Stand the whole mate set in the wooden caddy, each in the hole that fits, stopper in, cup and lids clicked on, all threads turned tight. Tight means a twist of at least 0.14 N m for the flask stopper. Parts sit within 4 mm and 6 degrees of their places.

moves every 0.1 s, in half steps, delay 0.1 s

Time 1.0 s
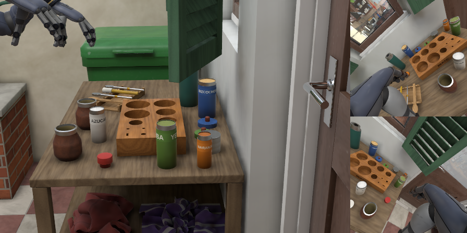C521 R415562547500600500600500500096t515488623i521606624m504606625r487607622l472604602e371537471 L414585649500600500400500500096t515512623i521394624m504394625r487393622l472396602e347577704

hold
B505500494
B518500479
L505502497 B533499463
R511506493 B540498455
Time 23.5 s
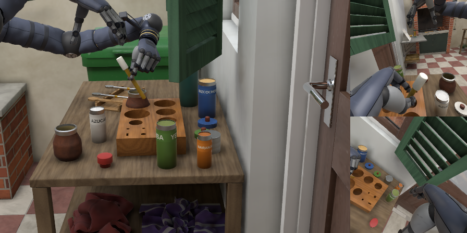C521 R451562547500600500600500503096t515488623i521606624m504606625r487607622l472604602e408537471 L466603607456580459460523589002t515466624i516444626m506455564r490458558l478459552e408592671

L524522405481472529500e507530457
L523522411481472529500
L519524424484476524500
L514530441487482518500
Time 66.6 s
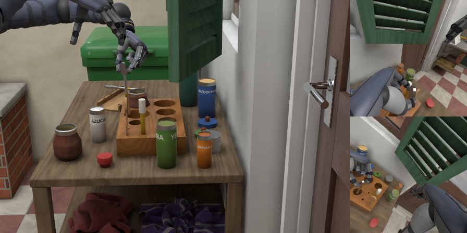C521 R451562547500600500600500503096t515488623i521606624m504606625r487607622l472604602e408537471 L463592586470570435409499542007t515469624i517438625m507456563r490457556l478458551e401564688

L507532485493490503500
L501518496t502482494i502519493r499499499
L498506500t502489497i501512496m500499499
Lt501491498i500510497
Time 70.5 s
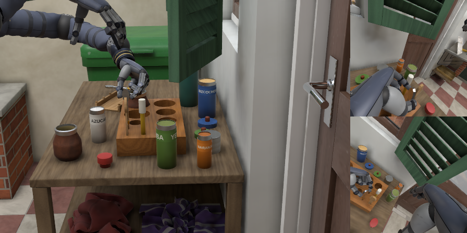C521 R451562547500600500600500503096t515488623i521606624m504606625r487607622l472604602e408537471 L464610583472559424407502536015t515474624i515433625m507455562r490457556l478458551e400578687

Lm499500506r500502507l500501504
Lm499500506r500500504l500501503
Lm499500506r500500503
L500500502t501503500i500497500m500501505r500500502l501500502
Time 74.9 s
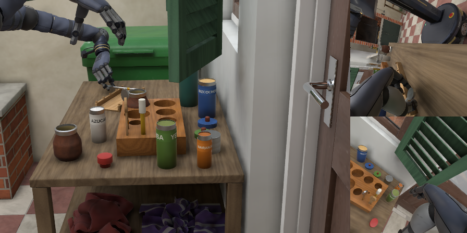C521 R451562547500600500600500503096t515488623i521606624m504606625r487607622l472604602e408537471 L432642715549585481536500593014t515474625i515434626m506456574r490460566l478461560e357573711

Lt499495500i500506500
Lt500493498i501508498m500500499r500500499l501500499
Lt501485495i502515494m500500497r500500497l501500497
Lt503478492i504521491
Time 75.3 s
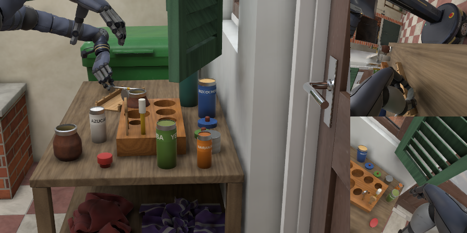C521 R451562547500600500600500503096t515488623i521606624m504606625r487607622l472604602e408537471 L432642715549585481536500593010t515471625i515437626m506456574r490460566l479461560e357573711

Lm500500497r500500497l501500497
Lt503477492i504521492m500500497r500500497l501500497
Lt502477492i503522492m500500497
Li502523491m500500497r500500497l500500498
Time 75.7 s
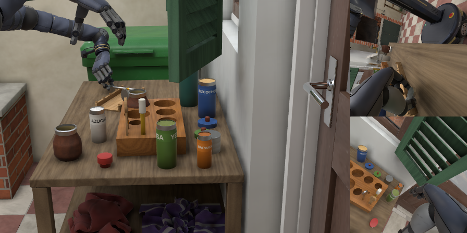C521 R451562547500600500600500503096t515488623i521606624m504606625r487607622l472604602e408537471 L432642715549585481536500593008t515470624i517438625m506456570r490460562l479461556e357573711

Lt503476491m500500497r500499497l500500498
Lm500500497l500499498
L500498500m500500497r500499498l500499498
L500484500m500500497r500499498
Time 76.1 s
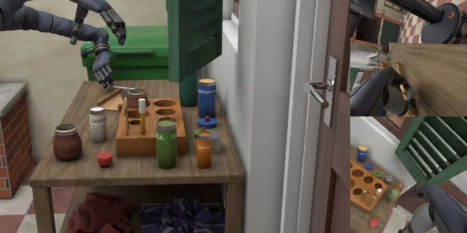C521 R451562547500600500600500503096t515488623i521606624m504606625r487607622l472604602e408537471 L432642715549585481536500593008t515469624i515438625m506456566r490459558l479460553e357573711

L500468500
L498456500m500499498r500499499l500499499
L501448496
L503442492502498502500
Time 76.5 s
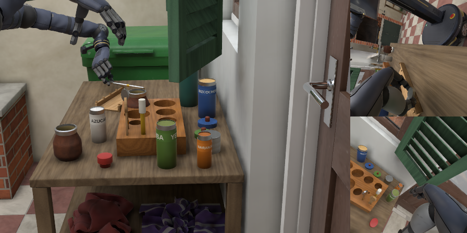C521 R451562547500600500600500503096t515488623i521606624m504606625r487607622l472604602e408537471 L432636715549585481536500593008t515469624i515438625m506456564r490458557l479460552e355571712

L507440483501496506500r499499499l500499500
L513438462502490512500
L520442441505486519500
L527448423508482524500
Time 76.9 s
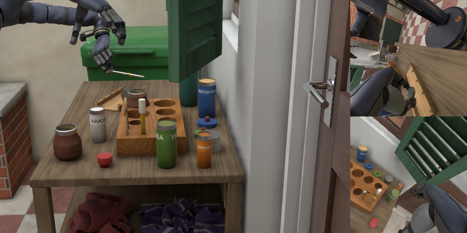C521 R451562548500600500600500503096t515488623i521606624m504606625r487607622l472604602e408537471 L434624710545588484532501595008t515469624i515438625m506455563r490457556l478458551e352567713

L531452412508478528500e520494499
L532452408505476529500e535496496
L534454406505476531500
L534456406503476533500
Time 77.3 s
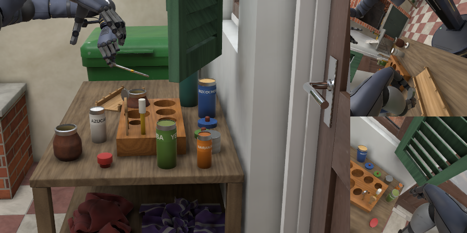C521 R451562547500600500600500503096t515488623i521606624m504606625r487607622l472604602e408537471 L440613692528596495517500598008t516469624i515438625m506455563r489457556l478458551e357565712

L534456406501476531500
L534456408501476531500
L534456408499476532500
L534456408497476532500
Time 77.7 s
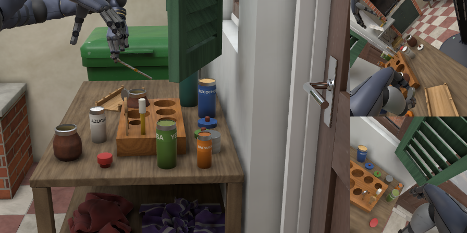C521 R451562547500600500600500503096t515488623i521606624m504606625r487607622l472604602e408537471 L446603672505600500499500600008t516469624i515438625m506455563r489457556l478458551e371567708

L533456410497476532500e571488463
L533458410495476532500e567482461
L534460408495476530500
L534464408493476531500
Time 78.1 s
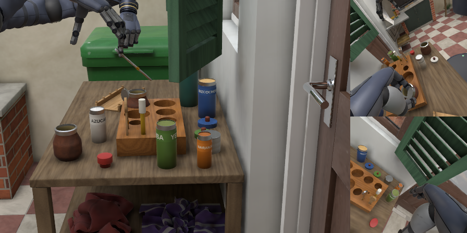C521 R451562547500600500600500503096t515488623i521606624m504606625r487607622l472604602e408537471 L453594652481598496481501598008t516469624i515438625m506455563r489457556l478458551e388565700

L534468408491474531500
L534476406489474531500
L534482406487474530500
L534492406485474530500e542502452
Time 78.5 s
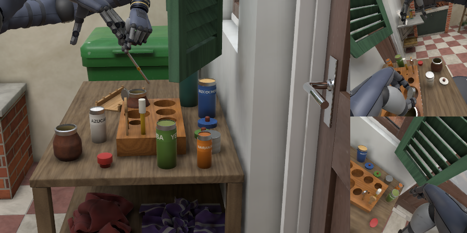C521 R451562547500600500600500503096t515488623i521606624m504606625r487607622l472604602e408537471 L460586631460590484463500593008t516469624i515438625m506455563r489457556l478458551e402563688

L534502406483474530500
L532514406481474527500
L532522406481474527500
L531526410479474527500
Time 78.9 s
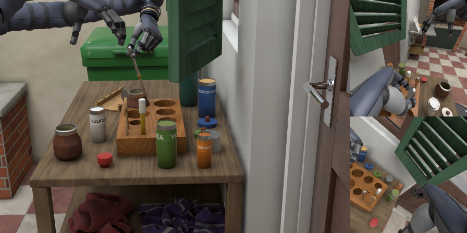C521 R451562547500600500600500503096t515488623i521606624m504606625r487607622l472604602e408537471 L468587606444574462443500582008t516469624i515438625m506455563r489457556l478458551e412568675

L529528414480476523500e518532463
L525530425483478519500e515526468
L520532441485482516500e509530473
L510534465490488509500
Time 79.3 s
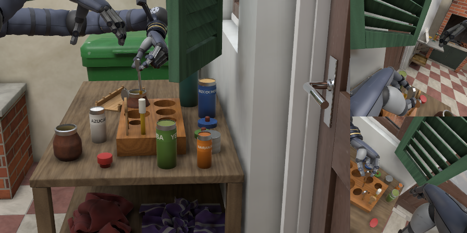C521 R451562547500600500600500503096t515488623i521606624m504606625r487607622l472604602e408537471 L473591589441558445432500573008t516469624i515438625m506455563r489457556l478458551e415573668

L505530485495494503500
L501518494
hold
hold
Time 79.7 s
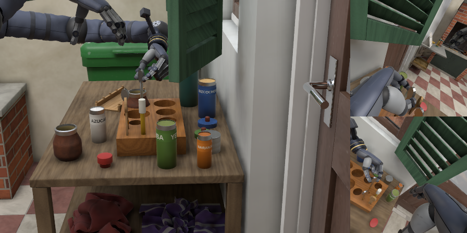C521 R451562547500600500600500503096t515488623i521606624m504606625r487607622l472604602e408537471 L475597584441553439428500569008t516469624i515438625m506455563r489457556l478458551e415578666

hold
hold
L502500498
L505500497
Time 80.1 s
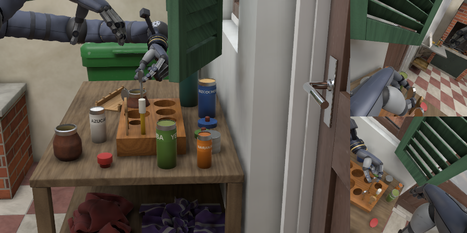C521 R451562547500600500600500503096t515488623i521606624m504606625r487607622l472604602e408537471 L475597584441553439428500569008t516469624i516438625m506455563r489457556l478458551e415578666

L505500495t502477492i504524490
L505502495
L502506498
L500508500
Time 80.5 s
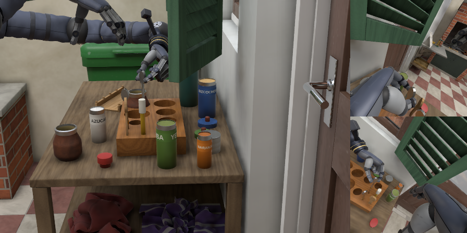C521 R451562547500600500600500503096t515488623i521606624m504606625r487607622l472604602e408537471 L476597583441553439428500569008t515469624i515438625m506455563r489457556l478458551e416578664

L500508500
L500508500
L498510500
L498510500
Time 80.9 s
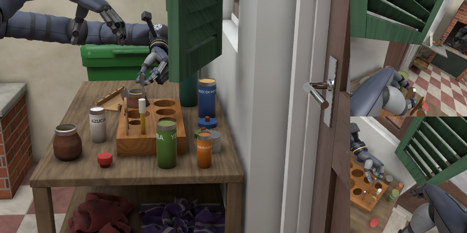C521 R451562547500600500600500503096t515488623i521606624m504606625r487607622l472604602e408537471 L476599583441553439428500569008t515469624i516438625m506455563r489457556l478458551e416579664

L500510500
L500508500
L500504500
hold
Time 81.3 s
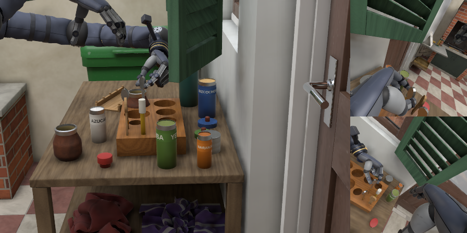C521 R451562547500600500600500503096t515488623i521606624m504606625r487607622l472604602e408537471 L476602583441553439428500569008t515469624i516438625m506455563r489457556l478458551e416580664

hold
L498506500
L498514500
L498520500
L498522500
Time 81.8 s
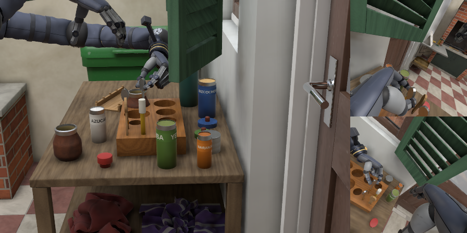C521 R451562547500600500600500503096t515488623i521606624m504606625r487607622l472604602e408537471 L476603583441553439428500569008t515469624i516438625m506455563r489457556l478458551e416581664

L498520502498500500500
L498520502498500498500
L498520500
L500516500
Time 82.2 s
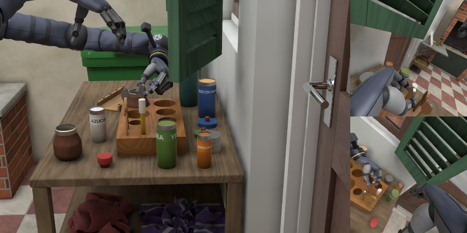C521 R451562547500600500600500503096t515488623i521606624m504606625r487607622l472604602e408537471 L475608583442553438428501569008t515469624i516438625m506455563r489457556l478458551e415584663

L500508500
hold
hold
Lt502482494i503518493
L500498500t501494498i501506498
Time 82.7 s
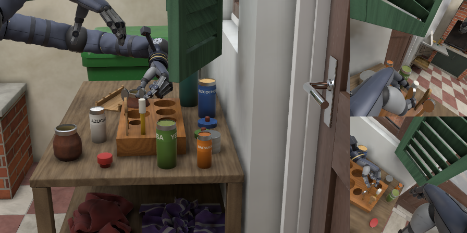C521 R451562547500600500600500503096t515488623i521606624m504606625r487607622l472604602e408537471 L475610583442553438428501569008t515469624i516438625m506455563r489457556l478458551e415585663

Lt500501500i500499500
Lt500502500i500498500
Lt500503500i500497500
Lt500504500i500497500
Lt500509500i500490500m500502503r500500503l501502502
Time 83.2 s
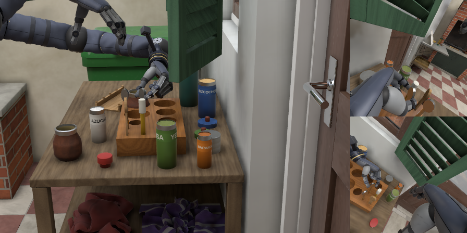C521 R451562547500600500600500503096t515488623i521606624m504606625r487607622l472604602e408537471 L475610583442553438428501569013t515473624i516435625m506455563r489457556l478458551e415585663

Li500492500m500500506r500501504l500501502
Lm500500506r500502507l501502505
Lt500502500m500500506l500500504
Lm500501505r500500503l500501502
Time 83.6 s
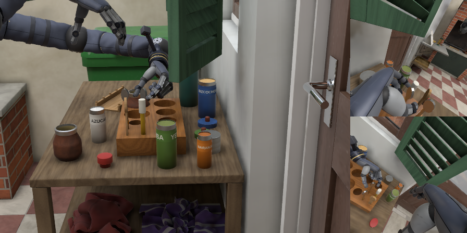C521 R451562547500600500600500503096t515488623i521606624m504606625r487607622l472604602e408537471 L475610583442553438428501569025t515480624i515426626m506455568r490459560l478460554e415585663

L505496507m500501504r500500502l500500502
L513490516m500500503r500500502
L519478519
L519468519l501500502
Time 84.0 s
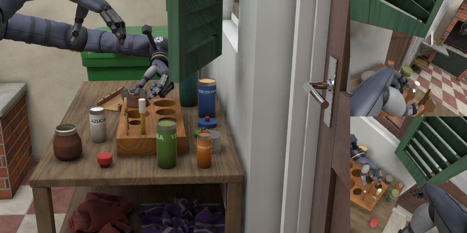C521 R451562547500600500600500503096t515488623i521606624m504606625r487607622l472604602e408537471 L477609585442553438428501569025t515481624i515426626m506457573r490459564l478460557e415584662

L514462514r500501501e506474499
L509458510e506472503
L503470505
L502486502
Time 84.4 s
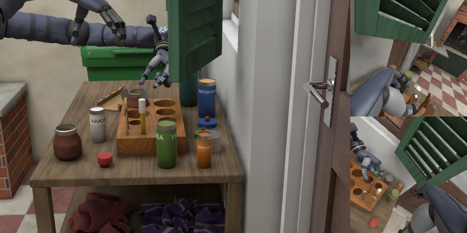C521 R451562547500600500600500503096t515488623i521606624m504606625r487607622l472604602e408537471 L480601588442553438428501569025t515481624i516426626m506456574r490460566l479461559e417579662

L500498500
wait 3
Li500499500
Lt500505501i501492501m499500508
Lt500516502i503481502m499494528
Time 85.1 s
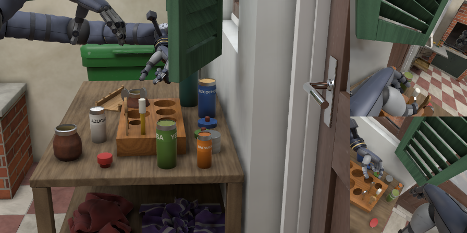C521 R451562547500600500600500503096t515488623i521606624m504606625r487607622l472604602e408537471 L480599588442553438428501569025t515481624i516426626m506456574r490460566l479460559e417578662

Lt500525500i505475500m499467546
Lt500525497i504478497m501443540
Lt500516497i503488497m502452522
Lt500508498i503495498m500470503
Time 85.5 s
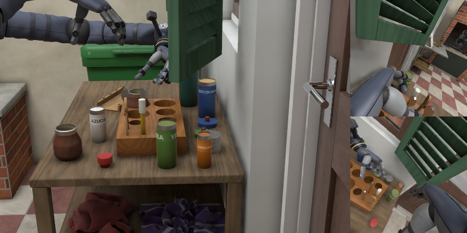C521 R451562547500600500600500503096t515488623i521606624m504606625r487607622l472604602e408537471 L480599588442553438428501569076t515504625i520400626m506427621r490460566l479460559e417578662

Li503497499m500486499
Lm500492500
hold
hold
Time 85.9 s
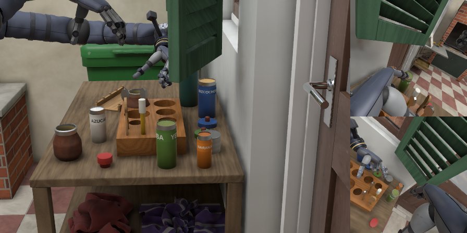C521 R451562547500600500600500503096t515488623i521606624m504606625r487607622l472604602e408537471 L480599588442553438428501569096t515512623i523397625m506395625r490460566l479460559e417578662

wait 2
L473482504514500486500t500490502i500508501m500508500
L442464507529500472500i500512501m500512500
L421462511537500464500t500492501i500509500m500511500
L411474511541500460500t500496500i500504498m500504500e451432585
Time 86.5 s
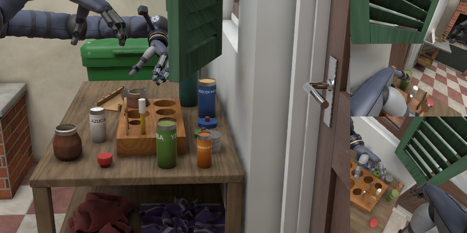C521 R451562547500600500600500503096t515488623i521606624m504606625r487607622l472604602e408537471 L475596589448565445428501569088t515505624i523404627m507401626r490460566l479460559e413574671

L403488508546500457500t500497500i500498499m500504500e452426571
L397500507550500456500t500496500i500501500
L404522506548502457500t500498500i500501500m500501500
L414550506541502462500t500487501i500508500m500505500r500499498l500500499
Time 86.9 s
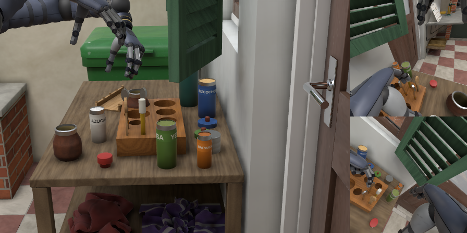C521 R451562547500600500600500503096t515488623i521606624m504606625r487607622l472604602e408537471 L455594592474593472427501569078t515500625i523407626m507408626r490460566l479460559e403559687

L435572503531500471500t500499500i500499500m500501500r501500500l500501500
L457584503521500481500t501485500i500506500m500508499r500500499l500500499
L473580502514500490500t500504499i500497500m500499500r500500501l500500501
L486562502509500493500m500498500
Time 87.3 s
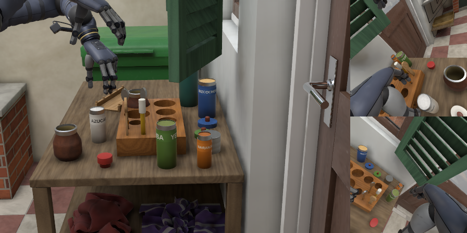C521 R451562547500600500600500503096t515488623i521606624m504606625r487607622l472604602e408537471 L441609594497600496427500569067t515493625i523411626m507411625r490460565l478461559e400558690

L492536501
hold
Lt500502500
hold
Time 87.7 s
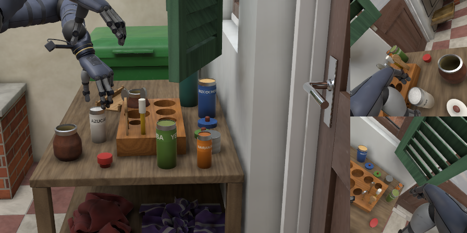C521 R451562547500600500600500503096t515488623i521606624m504606625r487607622l472604602e408537471 L439618595500600500427500569072t515496624i523409626m507410625r490460566l478461560e401562689

Lt500498500m500502500
L500506498t500495500i500503500m500505500
L500516498e502502498
L500524498t500495500m500505500e502506498
L500528500t500495500i500503500m500505500e503510496
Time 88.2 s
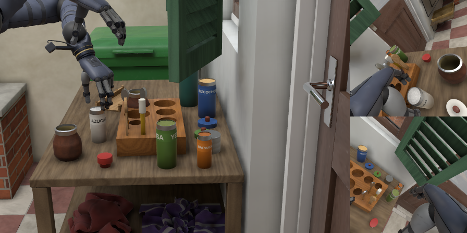C521 R451562547500600500600500503096t515488623i521606624m504606625r487607622l472604602e408537471 L439620594500600500427500569065t515493624i523412626m507414625r490460566l478461560e401563689

L500528500i500503500m500505500e500516500
L500524500t500496500i500503500m500505500e500514500
L500516500t500496500i500503500m500505500
Lt500496500i500503500m500505500
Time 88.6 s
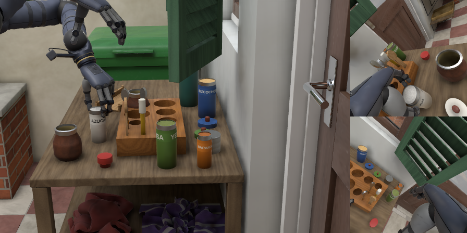C521 R451562547500600500600500503096t515488623i521606624m504606625r487607622l472604602e408537471 L439625594499600500427500569057t515489624i523415626m507419625r490460566l478461560e401565689

L500500500t500496500i500504500m500505500
Lt500496500i500504500m500505500
Lt500496500i500504500m500505500
Lt500501500i500505500m500500499
Li500505500
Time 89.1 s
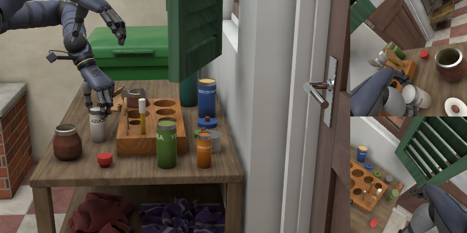C521 R451562547500600500600500503096t515488623i521606624m504606625r487607622l472604602e408537471 L439626594499600500427500569047t515484625i523420626m507425626r490460566l478461560e401565689

Li500506500
Li500506500
Li500503500m500500501
Lt500492499i500504499m500502500l501500499
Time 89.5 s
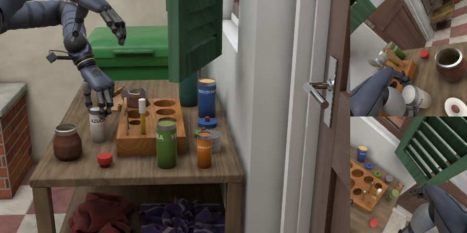C521 R451562547500600500600500503096t515488623i521606624m504606625r487607622l472604602e408537471 L439626594499600500427500569046t515486624i523426626m507424625r490460566l478461560e401565689

Lt501483498i500507498m500506499r500500497l501500497
Lt502476495i499511497m499510497
L502480498t502479496r500500497
L506452499t502478495i498514497m500510497r500500497l501500498
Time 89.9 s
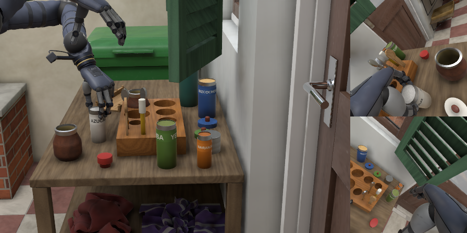C521 R451562547500600500600500503096t515488623i521606624m504606625r487607622l472604602e408537471 L439626594499600500427499569042t515483624i524426625m506426625r490460564l479461557e401565689

L511426496l501499498
L517410495r500500497l500500498
L526400492r500500497l500500498
L530396491e509446485
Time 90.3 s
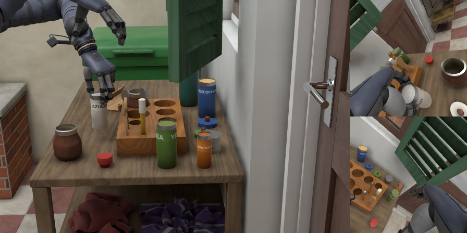C521 R451562547500600500600500503096t515488623i521606624m504606625r487607622l472604602e408537471 L442612594500600500427500569041t515482624i524427625m506426625r490460561l479460555e402558688

L530398491r500499497l500499498e509446481
L532398491e510450477
L538404490e513458474
L545412487r500499499l500499499e518464466
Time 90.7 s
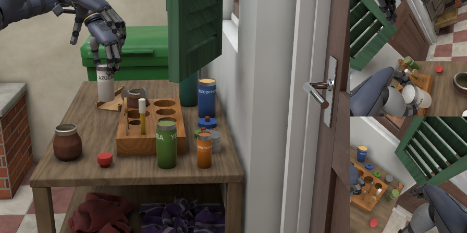C521 R451562547500600500600500503096t515488623i521606624m504606625r487607622l472604602e408537471 L449589592499600500427499569041t515482624i524427625m506426625r490459558l479460553e404547684

L562432482e523472461
L579456477e531484450
L589478474r499499499l500499499e536494441
L596494473e539502436
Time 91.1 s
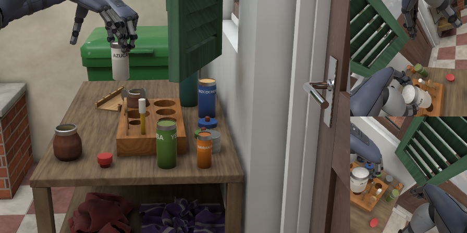C521 R451562547500600500600500503096t515488623i521606624m504606625r487607622l472604602e408537471 L462574588499600500428499569041t515482624i524427625m506426625r490458557l478459552e409541675

L594508473e537510435
L585522476e533518439
L568548481e526528452
L551572488e519540471
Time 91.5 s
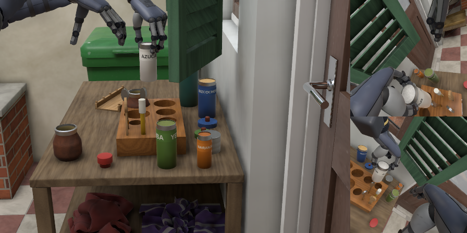C521 R451562547500600500600500503096t515488623i521606624m504606625r487607622l472604602e408537471 L482576582499600500428499569041t515482624i524427625m506426625r490458556l478458551e417543661

L534590491e513546486
L525598494e507548493
L517594495e507548493
L513584496e505544495
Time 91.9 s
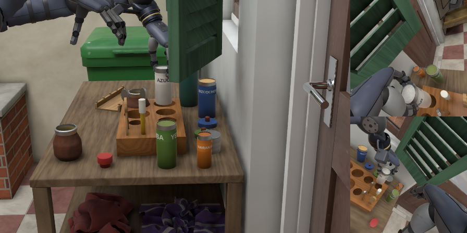C521 R451562547500600500600500503096t515488623i521606624m504606625r487607622l472604602e408537471 L491594580499600500428499569041t515482624i524427625m506426625r490458556l478458551e421552656

L509564497e503534496
L504548501e503522496
L500526500
L500508500
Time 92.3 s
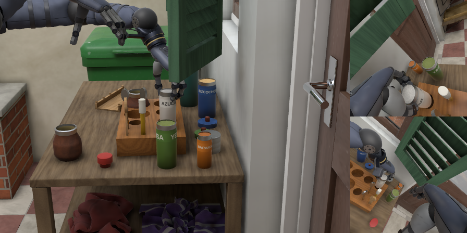C521 R451562547500600500600500503096t515488623i521606624m504606625r487607622l472604602e408536471 L493609579499600500427499569041t515482624i524427625m506426625r490458556l478458551e422560654

hold
hold
L498498500
hold
hold
